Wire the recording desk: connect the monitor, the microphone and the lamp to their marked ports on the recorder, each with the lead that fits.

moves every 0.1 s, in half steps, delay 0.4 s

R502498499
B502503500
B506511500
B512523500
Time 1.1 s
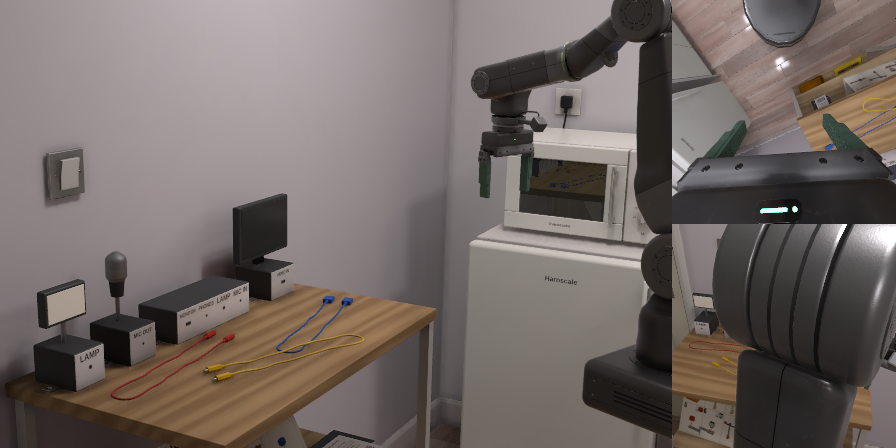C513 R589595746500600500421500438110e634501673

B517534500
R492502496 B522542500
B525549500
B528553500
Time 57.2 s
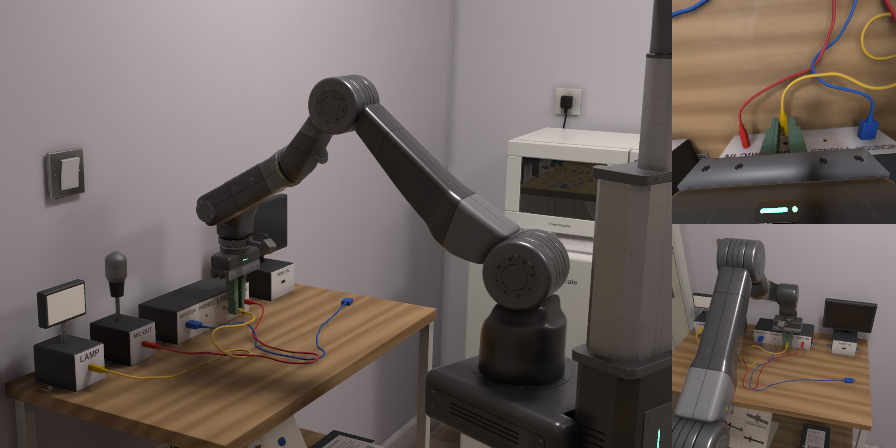C513 R449657733500600500451500413011e504543683

R499498503
R495498504
R494498506
R492498507
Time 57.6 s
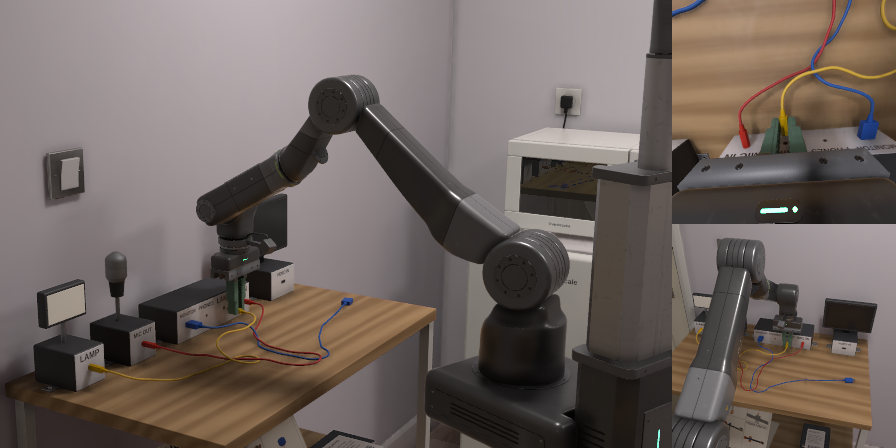C513 R449657733500600500451500413011e504543683

R490498508501500502500
R486498509502500506500
R481498511
R478498514505500507500
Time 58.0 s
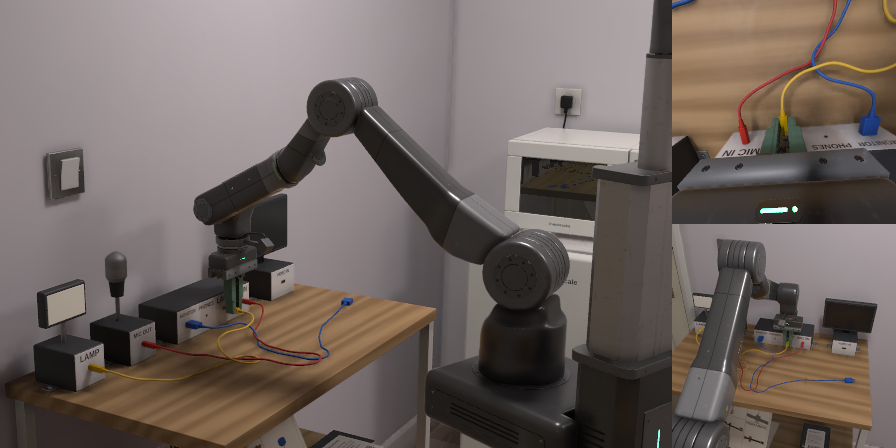C513 R448657734501600500451500413011e503544683

R474498516505500509500
R473498518
R471498519505500509500
hold
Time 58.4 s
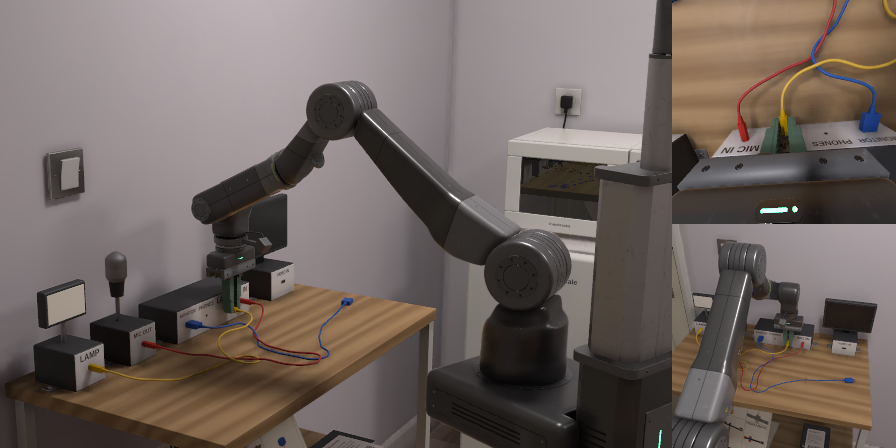C513 R447657734500600500451500413011e503546684

hold
hold
R479498514
R482498510505500507500
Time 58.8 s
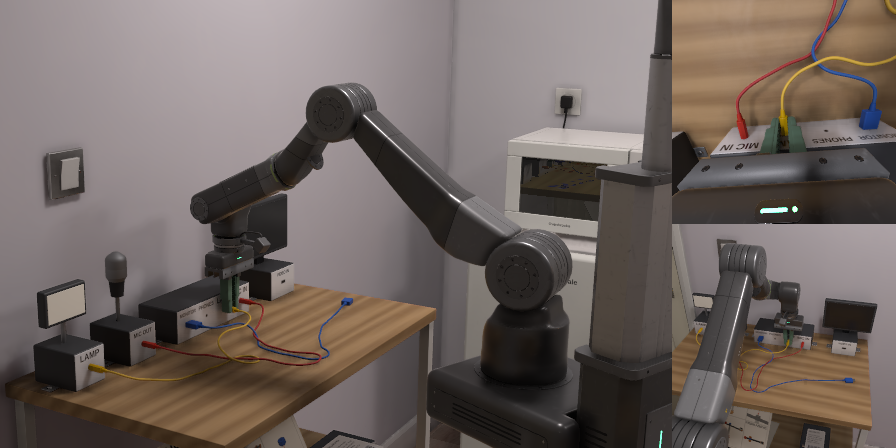C513 R446657735500600500451499413011e502547684

R490498508504500505500
R497498503503500501500
R501498502
R502498499500500500500
hold
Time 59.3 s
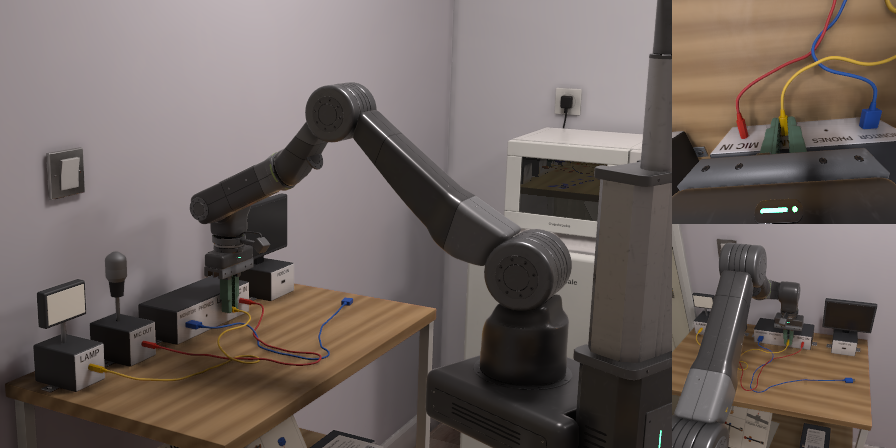C513 R446657735500600500451499413011e502546684

hold
R504498499501500502514
hold
hold
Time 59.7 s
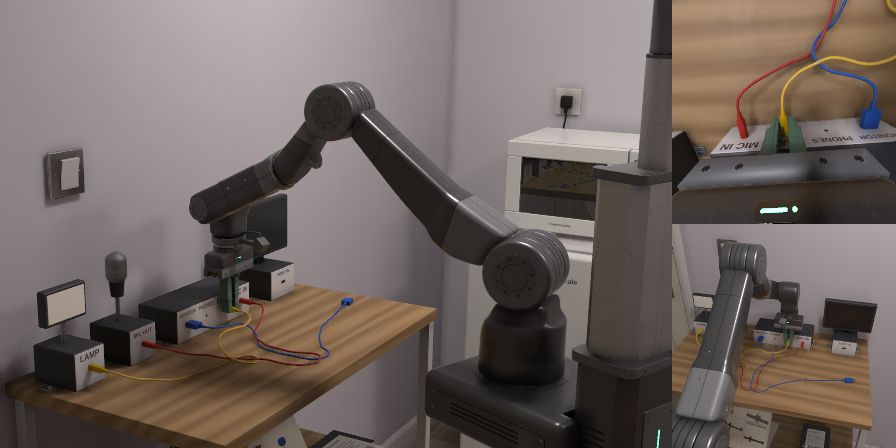C513 R446657735500600500451500413011e502546684

hold
hold
R502496499
R504492499
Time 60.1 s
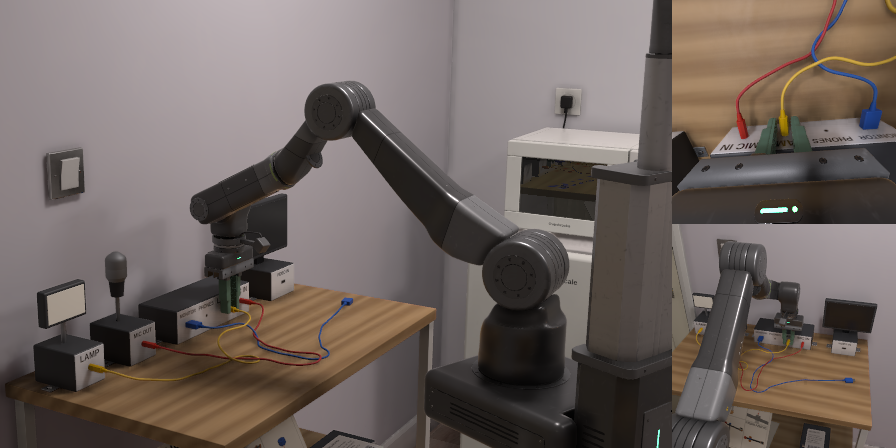C513 R446657735500600500451500413025e503545684

R511482500500504500500
R520472503500508500509
R540468516500518500500
R562472531500532500500
R583482547500548500500
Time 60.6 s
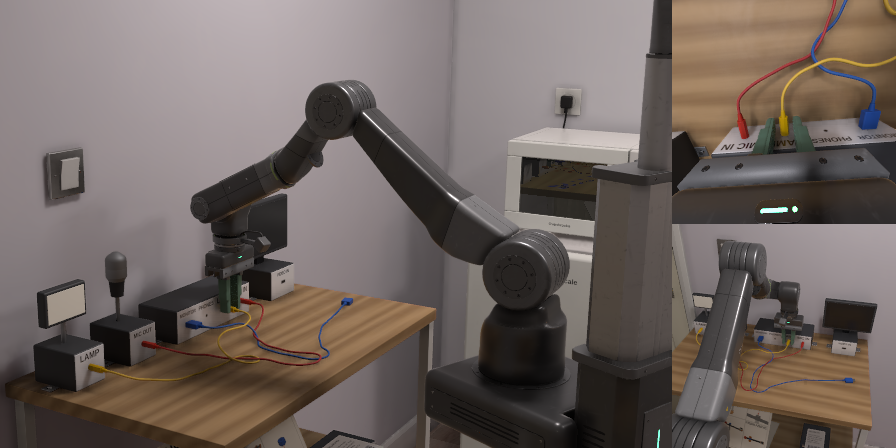C513 R446656735500600500450500413025e504544683

R595490559500558500500
R602494566500562500500
R604496565500564500500
R604496565500564500500
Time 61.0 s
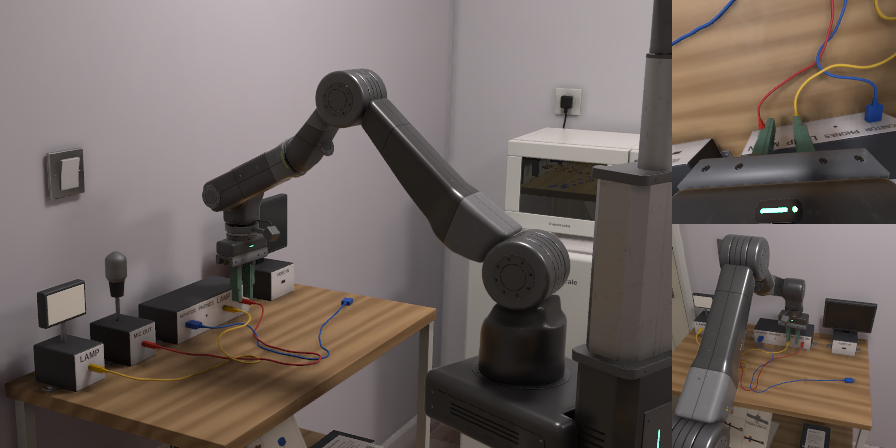C513 R456650740500600500435500424034e511538686

R602494566500564500500
R602496566500562500500
R599496563502560499500
R587496554501552497500
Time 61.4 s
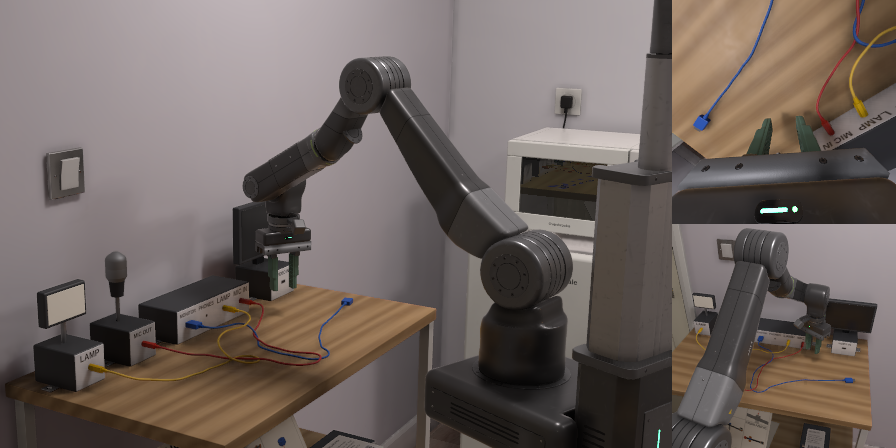C513 R478649754499600500407499463034e523534695

R568496542499542498500
R541498526500526500500
R519498512502512499500
hold
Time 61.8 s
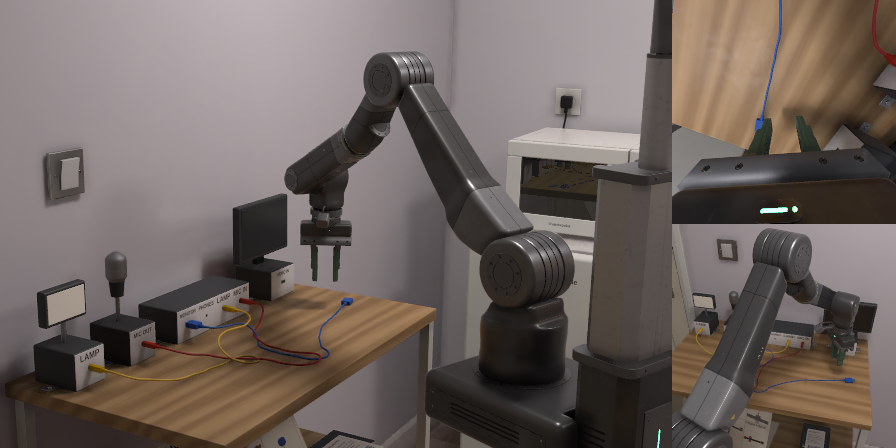C513 R500649769499600500400499509034e533533703

R502498499500500500500
hold
hold
hold
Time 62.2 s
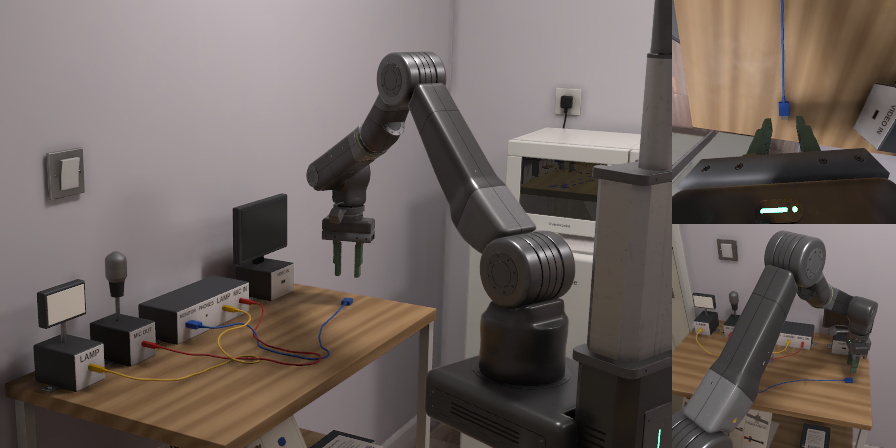C513 R508648774500600500403500526034e535533705

hold
R499498496
hold
R499498496
hold
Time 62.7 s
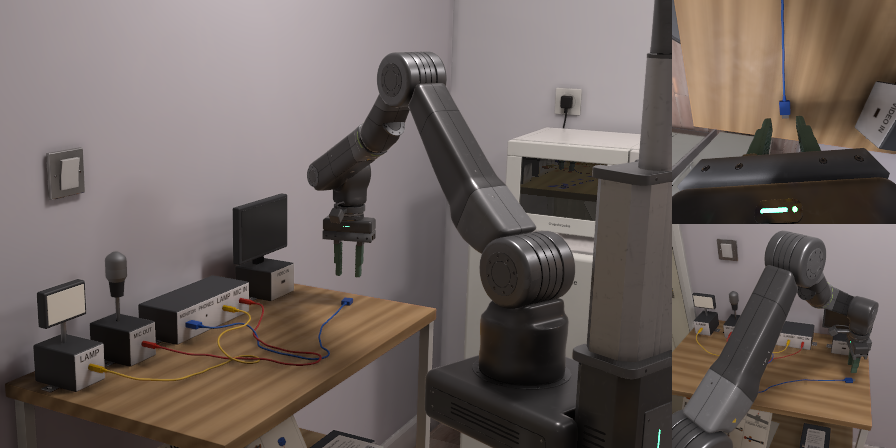C513 R508648774500600500403500526034e536533705

hold
hold
R501508497500502500500
R501522497
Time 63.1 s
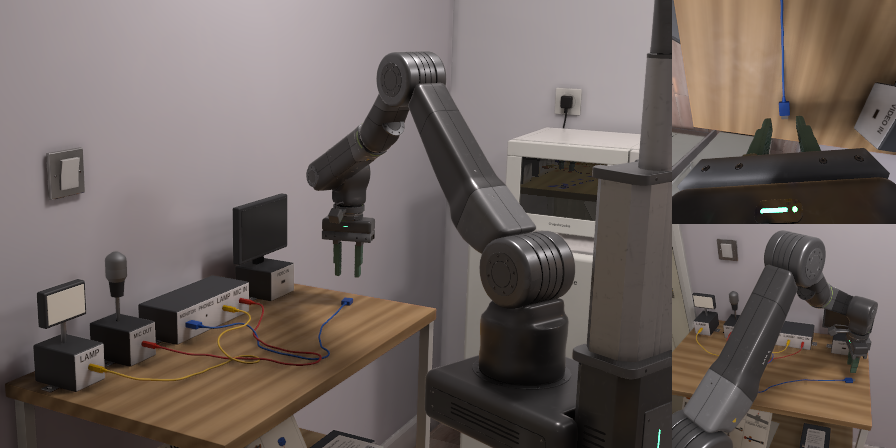C513 R508648773500600500403500526034e535533705

R499544498500504500500
R499558498500506500500
R499556498
R499544498500502500500
R501526497
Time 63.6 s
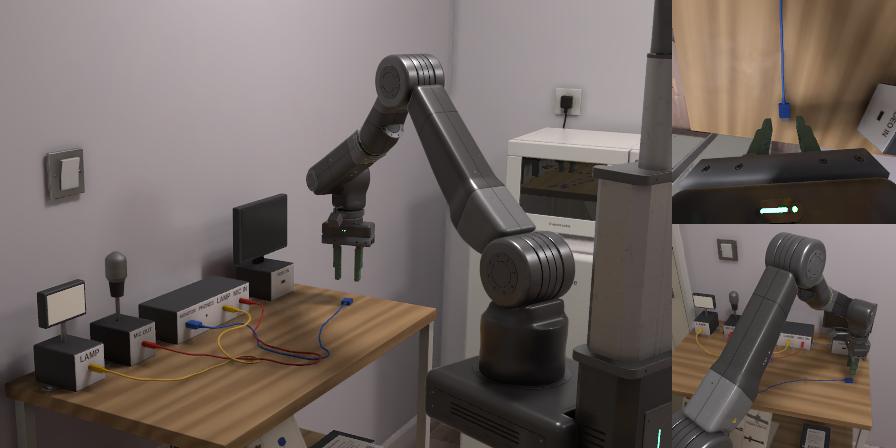C513 R508654773500600500404500528034e534536707

R501512497
R501504497
hold
hold
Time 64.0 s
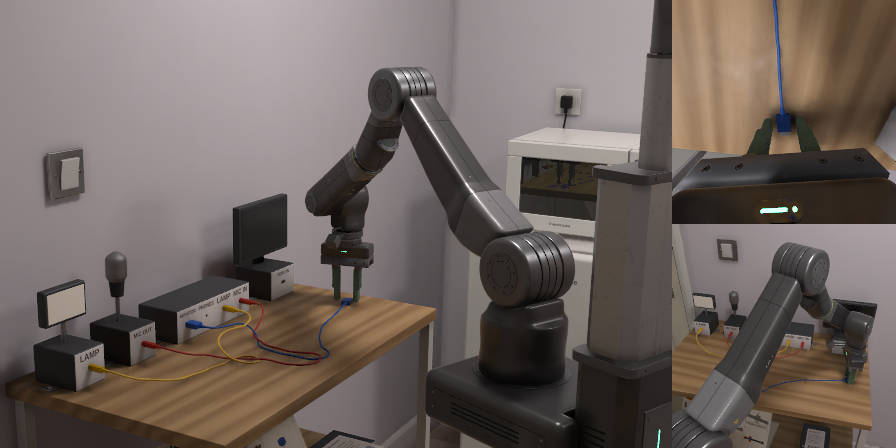C513 R507664773500600500405500530034e531541710

R501498497500500500466
hold
hold
hold
R500498500
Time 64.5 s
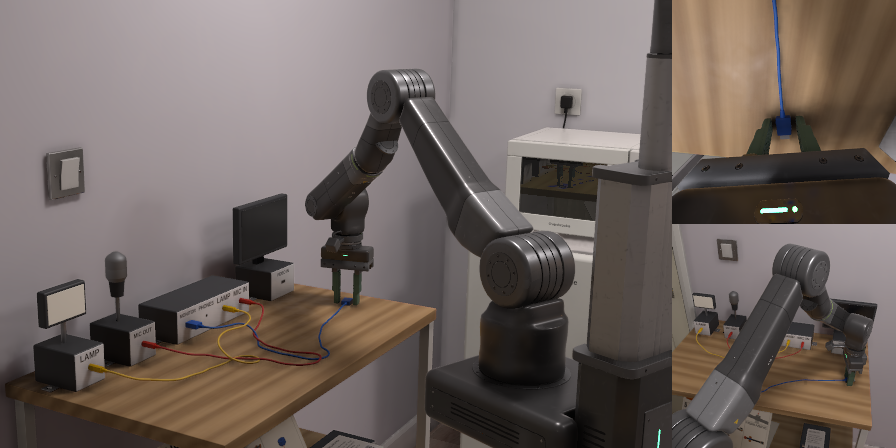C513 R507665773500600500405500530034e531542711

hold
hold
hold
R501496497
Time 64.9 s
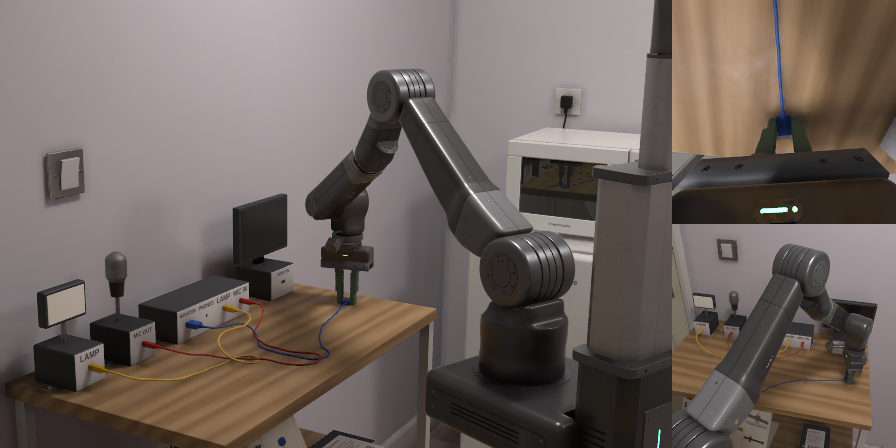C513 R507664773500600500405500530020e531542711

R501490497
R499478498502498499500
R494464500500490500500
R486452503500476500500
R477450506500460500500
R465454508500446500500
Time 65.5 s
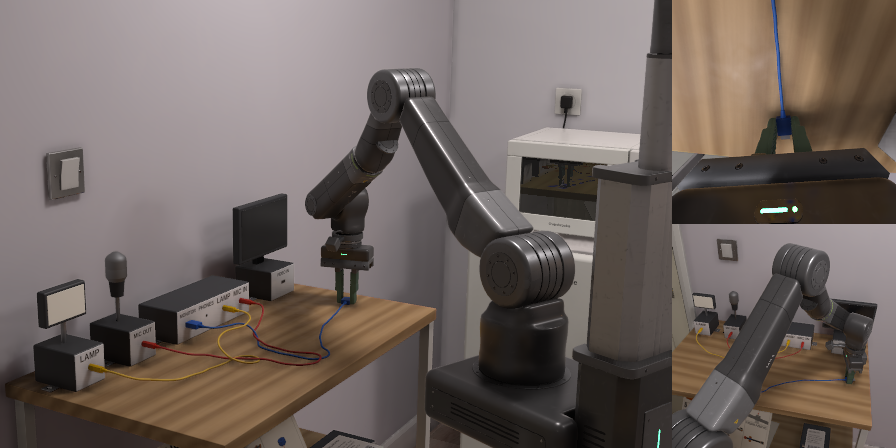C513 R507663773500600500404500530020e532540710

R459464510500434500500
R457480511500428500500
R455494512500428500500
R455502510501428502500
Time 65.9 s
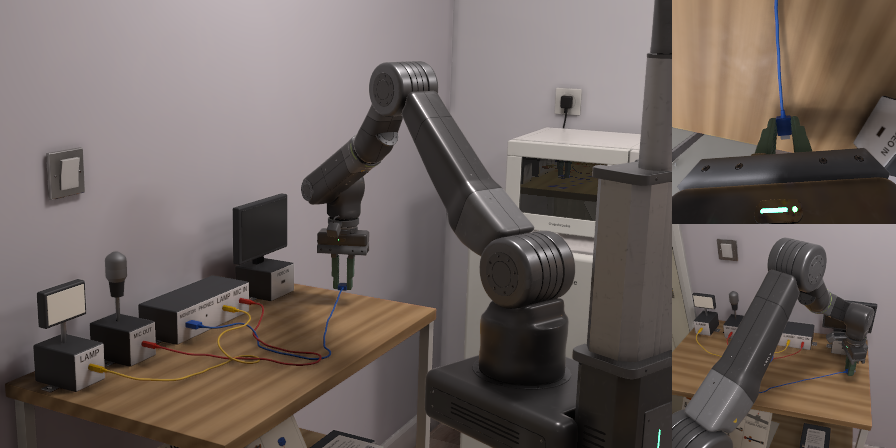C513 R503653774500600500400500507020e531537707

R457506509501428502500
R459508510500432500500
R460512512500440500500
R462514513501456502500
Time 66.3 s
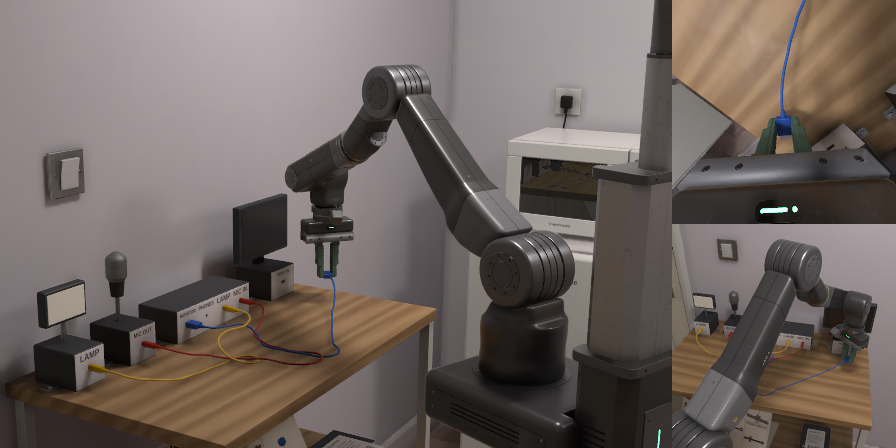C513 R493650777500600500411500454020e527541707

R468518511503472501500
R476518511502486499500
R484516508500496500500
R491510505
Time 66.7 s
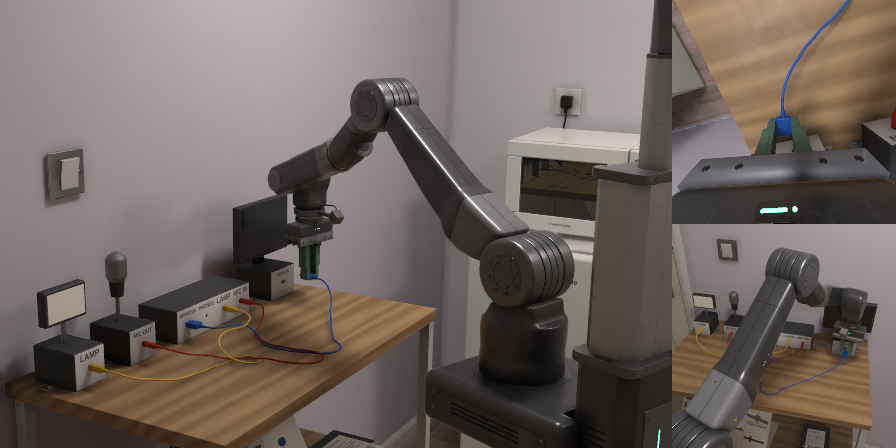C513 R484652780500600500442500418020e522548709

R496502501
R500500500
hold
hold
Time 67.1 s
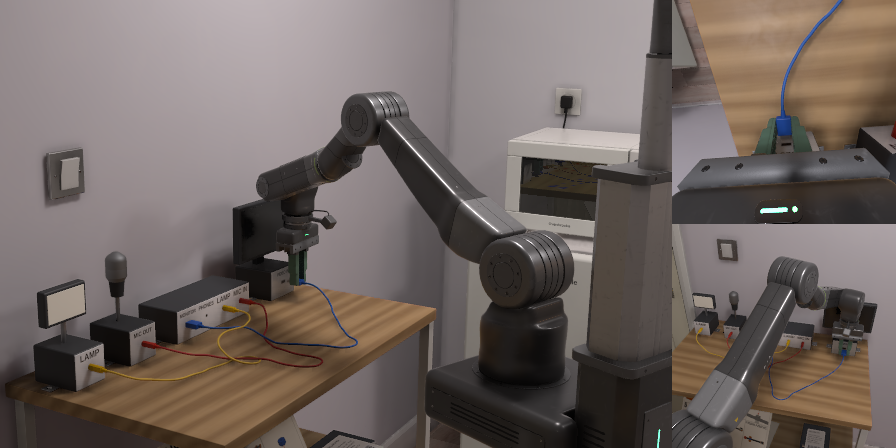C513 R479657782500600500450500413020e519554711

hold
hold
hold
hold
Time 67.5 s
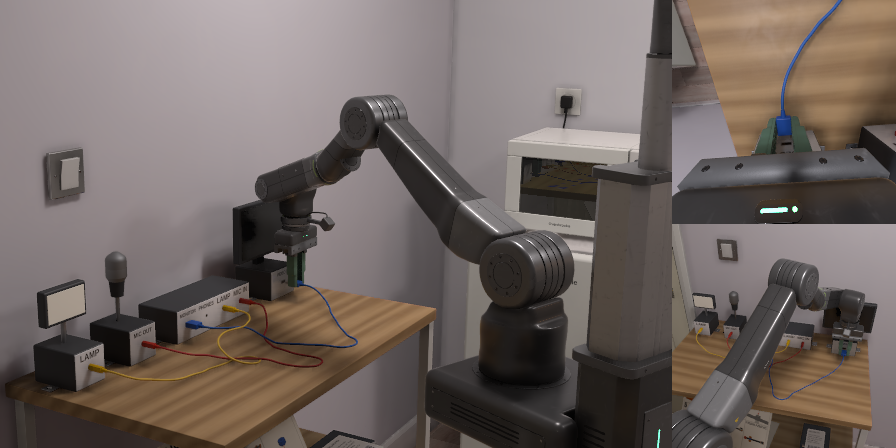C513 R479657783500600500450500413020e519554711

hold
R500498500
R496498501
R492498503
R491498503
R491498503
R489498504
R486496507501498504500
R482498510504498505500
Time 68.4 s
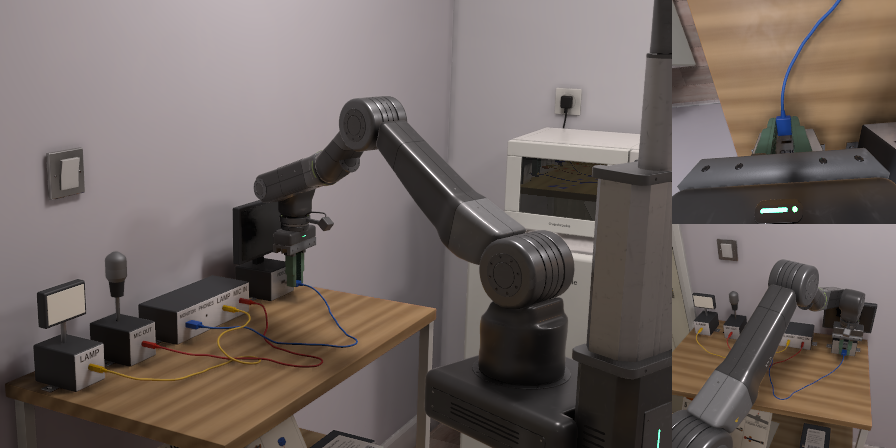C513 R477657783500600500450500413020e518556711

R478498514505500507500
R474498516
R472498516507500508500
R473498518
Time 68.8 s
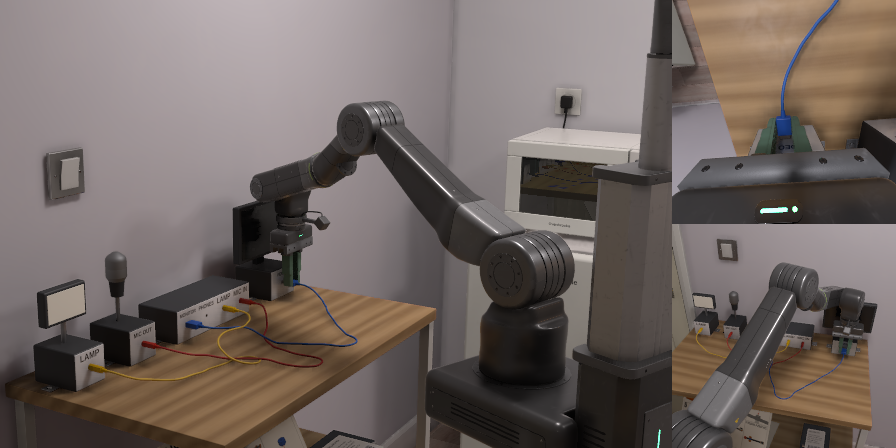C513 R476657784500600499451499413020e517558712

R476498515
hold
hold
R479498512
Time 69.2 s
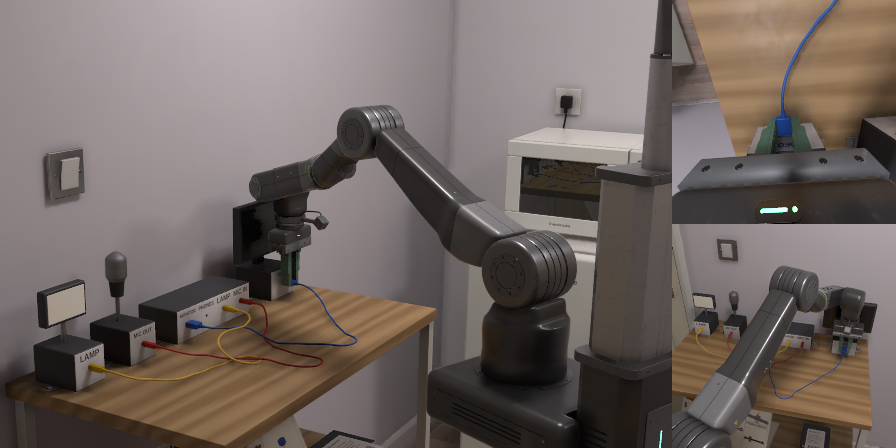C513 R475657785499600500451499413020e516560713

R482498510506502506500
R489496506504502505500
R496496501503500501500
R500498500
R501498497503500501500
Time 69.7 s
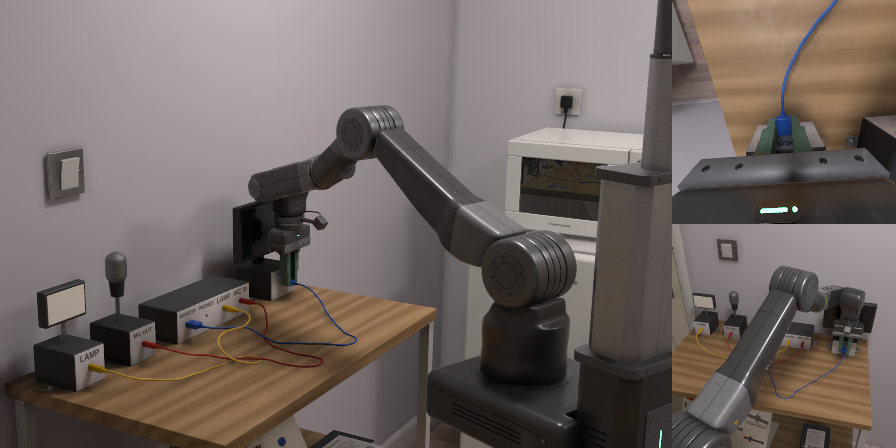C513 R474657785500600500451500413020e516559713

hold
R501498497500500500500
hold
hold
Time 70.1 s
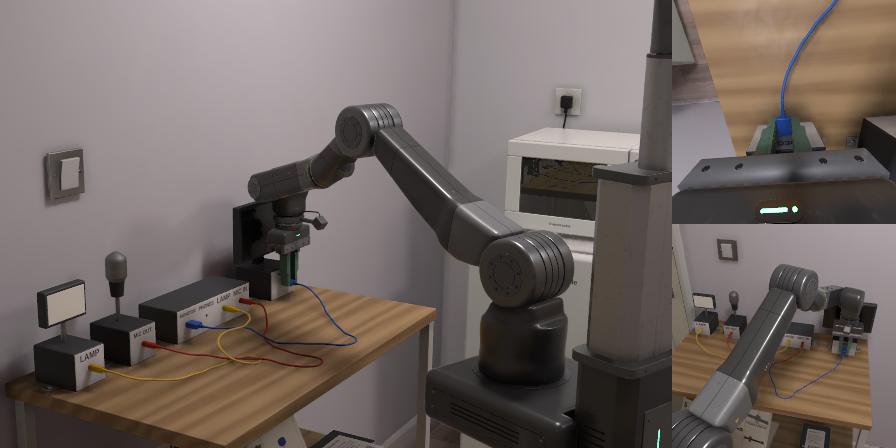C513 R474657785500600500451500413020e517558712

hold
hold
R504498499500500500514
hold
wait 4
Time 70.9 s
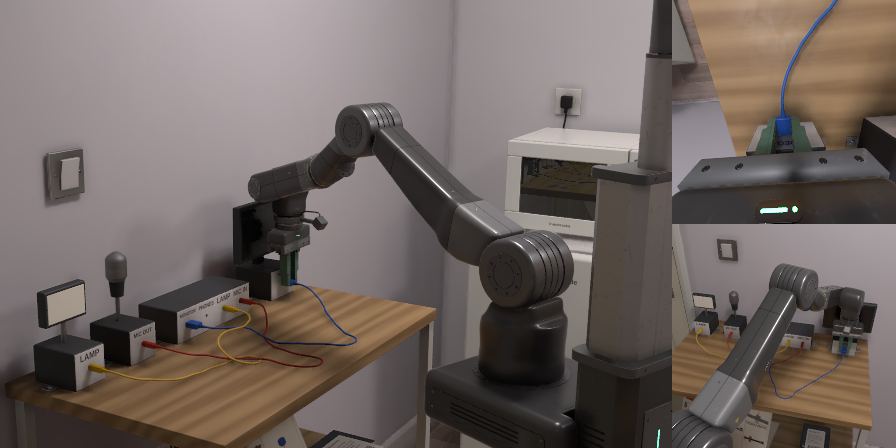C513 R474657785500600500451500413020e517558712

R499496498
R501494497
R504486494
R507474491
R512460479501500502500
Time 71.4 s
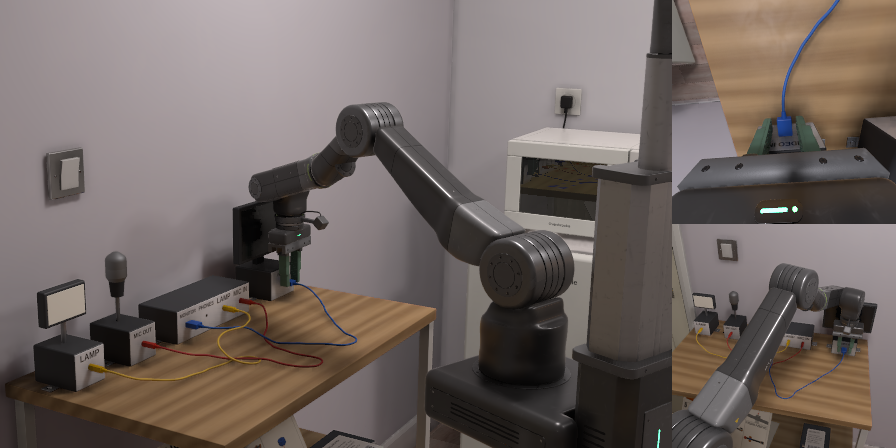C513 R475657785500600500451500413034e517558712

R516448462502500506500
R520440442505500509540
R520436425506500511540
R520432414506502511540
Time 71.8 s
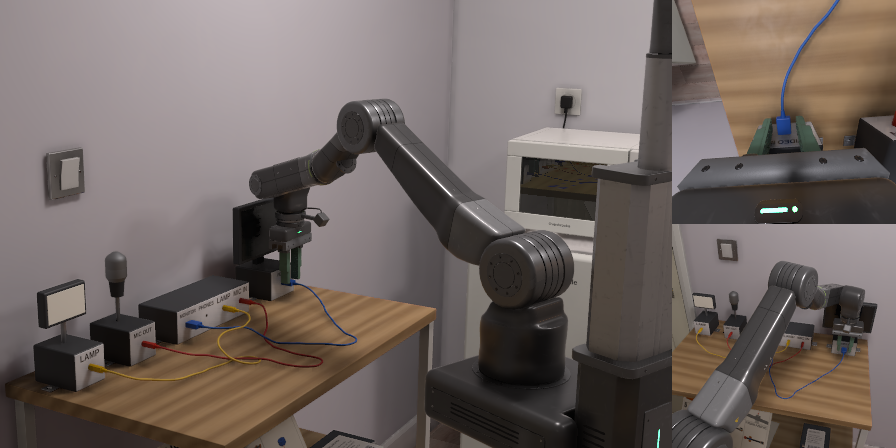C513 R476653783500600500451500413034e519552710

R523432409506502511540
R522432407507500513540
R522432407507500513540
R522434407507500513537
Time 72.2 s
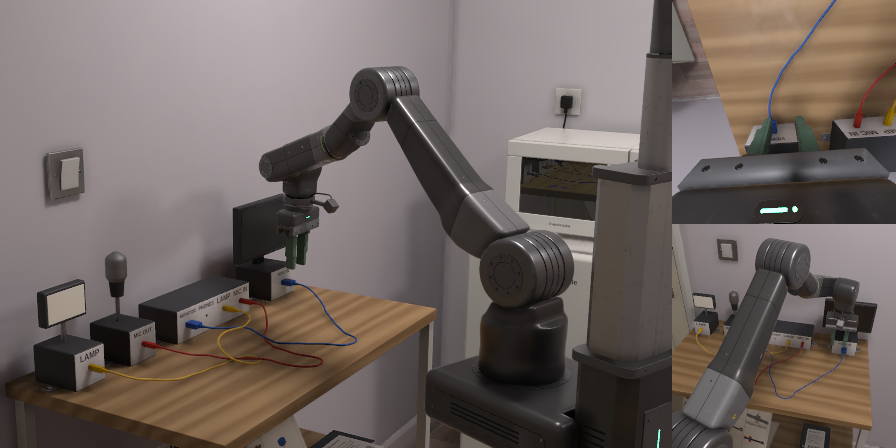C513 R480640770493600504451500413036e527532696

R523434409507500513500
R523434409507500513500
R523434409507500513500
R520440419506500511500
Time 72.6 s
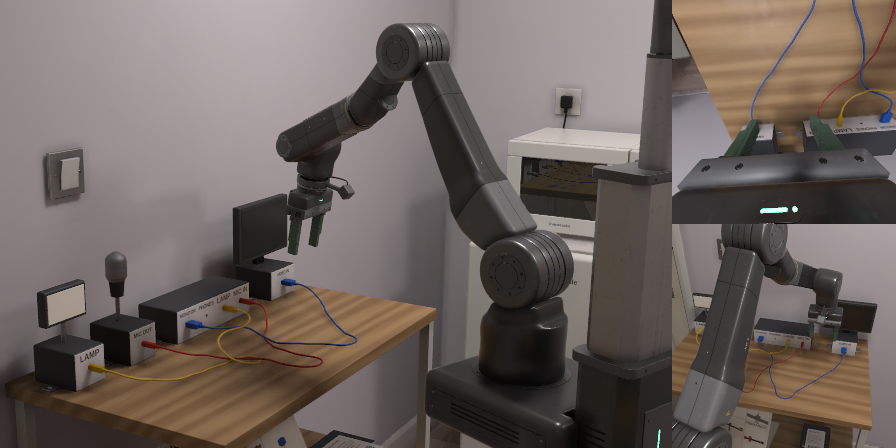C513 R484625750484598510450500413080e539514678

R517452435505500509500
R512468455502498506500
R508480474
R502492489500500500500
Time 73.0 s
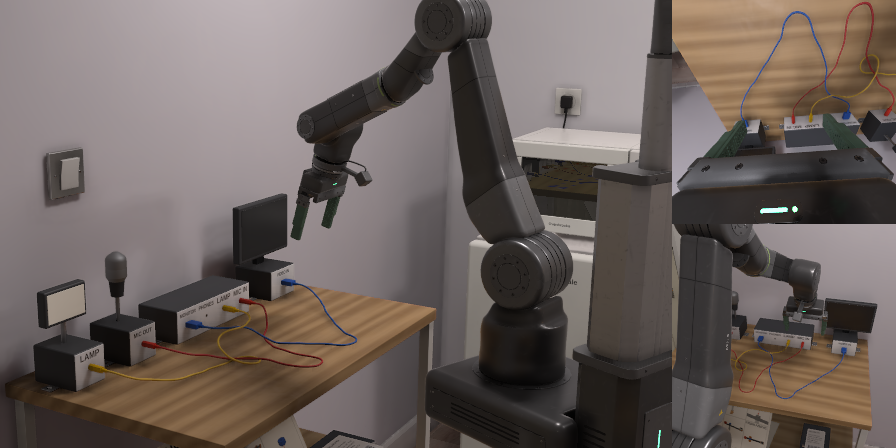C513 R489611730474595515450500413110e555503659

hold
hold
hold
hold
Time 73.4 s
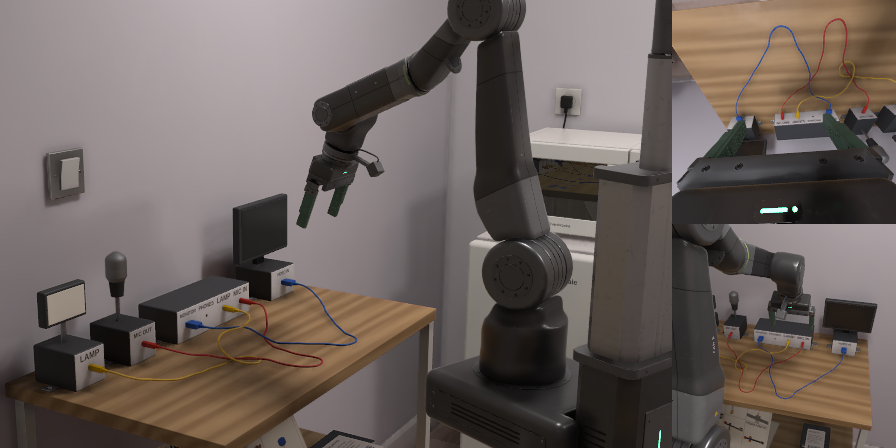C513 R491604721471594517451500413110e562500653

hold
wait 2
R503500501
hold
hold
